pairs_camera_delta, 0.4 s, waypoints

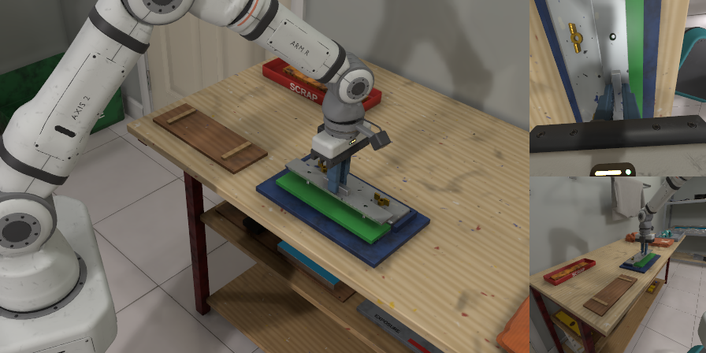R 136 12 1212, -1 79 62, -72 43 -55, 11. Base. Camera 1586, 1 -79 -62

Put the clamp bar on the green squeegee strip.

position x=+0 y=+7 z=+6 grip=-11 | base forward=+0 left=+0 turn_left=+0.0
